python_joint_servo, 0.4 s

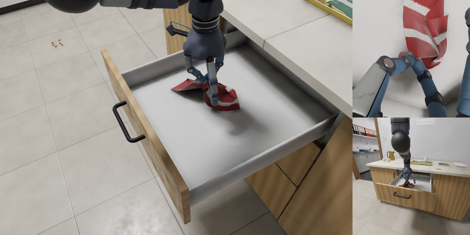R joints -12 -17 96 -1 -79 27, 182 40 718, 0 0 -100, 97 -26 0, 0, tips 0 -4 146, 94 0 143, 3 9 147, -89 0 145. Torso joints 462. Base. Camera -106 -419 1204, 25 59 -77, 88 -46 -6
arm.servo_j([-0.212, -0.304, 1.677, -0.009, -1.371, 0.479])
arm.gripper.move(0.000)
arm.move_thumb(0.000, -0.004, 0.146)
arm.move_index(0.094, 0.000, 0.143)
arm.move_middle(0.003, 0.009, 0.147)
arm.move_ring(-0.089, 0.000, 0.145)
torso.move(0.462)
base.move(0.000, 0.000, 0.000)

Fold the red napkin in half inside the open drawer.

arm.servo_j([-0.278, -0.300, 1.710, 0.080, -1.376, 0.449])
arm.move_thumb(0.000, 0.029, 0.119)
arm.move_index(0.090, 0.000, 0.145)
arm.move_middle(0.000, -0.036, 0.104)
arm.move_ring(-0.090, 0.000, 0.145)
